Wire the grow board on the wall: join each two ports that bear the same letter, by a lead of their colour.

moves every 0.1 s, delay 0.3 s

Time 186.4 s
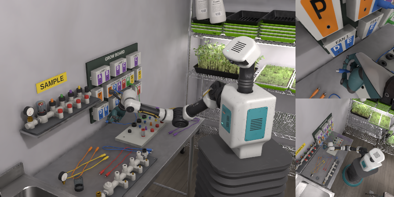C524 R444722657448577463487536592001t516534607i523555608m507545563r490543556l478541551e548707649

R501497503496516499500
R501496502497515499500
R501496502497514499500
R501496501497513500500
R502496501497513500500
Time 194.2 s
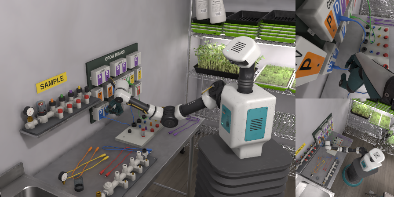C524 R443708663435575488544550575009t518530606i518564608m507543574r490541566l479539559e533700637

R504497497502493498500
R507495495505488497500
R511494493507483496500
R514494491509478494500
R515494490511475492500
R515494490512473491500
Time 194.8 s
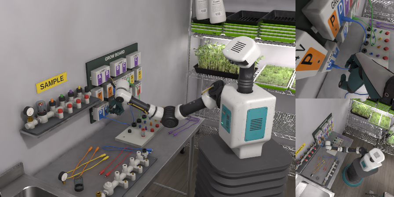C524 R445708661438577485538546580013t518527606i518566608m507544574r490541566l479539559e534700638

R515496489511473491500
R513498488511474492500
R510502488512474491500
R505505487512474491500
R500509486512474491500
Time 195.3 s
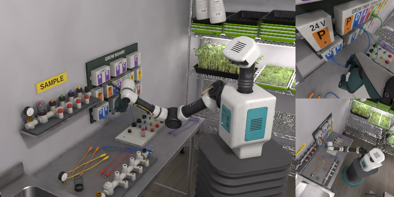C524 R452706657459588477502526596013t518527606i518566608m507544574r490541566l479539559e539704641

R493513484513475491500
R488517483513475491500
R483523482514475490500
R479530483513477491500
R478535489510484494500
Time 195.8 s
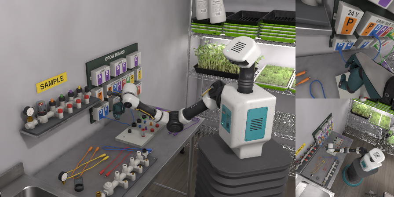C524 R454711650483597484460508591013t518527606i518566608m507544574r490541566l479539559e539708636

R480538495505491497500
R486529500502497499500
R492518502
R497508501
R500502499500500501500
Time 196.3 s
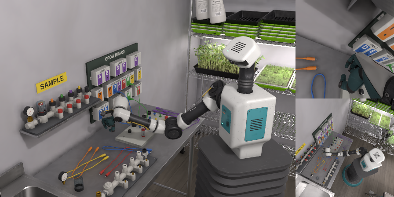C524 R444728644500600500433501574013t518527606i518566608m507544574r490541566l479539559e536709623

hold
hold
R501500496
R500502492
R499505485500499500500
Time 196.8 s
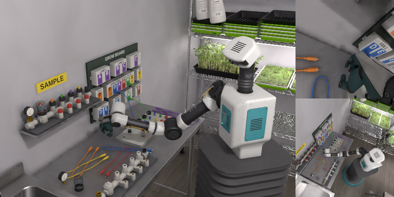C524 R442734645500600500432500573013t518527606i518566608m507544574r490541566l479539559e536709621

R498508480500498500500
R498512476500498500500
R498514477
R498517481500499501500
R499518488
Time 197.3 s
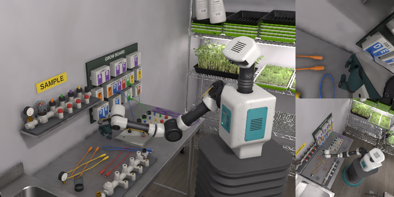C524 R441736639500600500431500572013t518527606i518566608m507544574r490541566l479539559e536710617

R501516494500499500500
R501510498
R501504499
hold
hold
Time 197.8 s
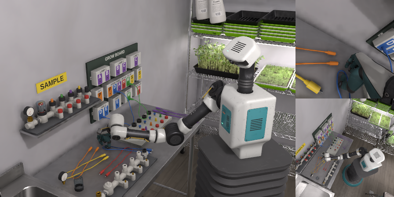C524 R440746631500600500430500571013t518527606i518566608m507544574r490541566l479539559e537712611

Rt500505500i500495500
hold
hold
Rt500502500i501496500
Rt500502500i501496501
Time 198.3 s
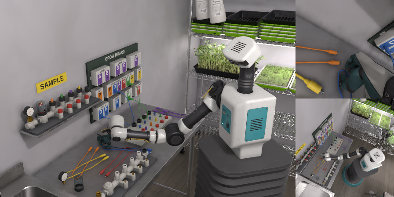C524 R440747631500600500430500571009t518529606i518564607m507544574r490541566l479539559e537712611

Rt500502500i500496501
Rt500503500i500496500
Rt500503500i500495500
Rt500503500i501495500
Rt500503500
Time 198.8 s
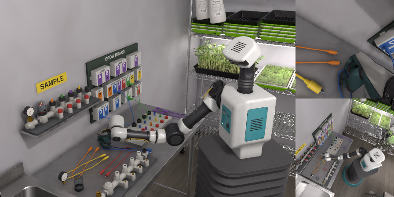C524 R440747631500600500430500571002t518534606i519558608m507544574r490541566l479539559e537712611

Rt500503500i501496500
Rt500503500i500496500
Rt500504500
Rt500500499i500500499
Rt500503498i501497498m500500499
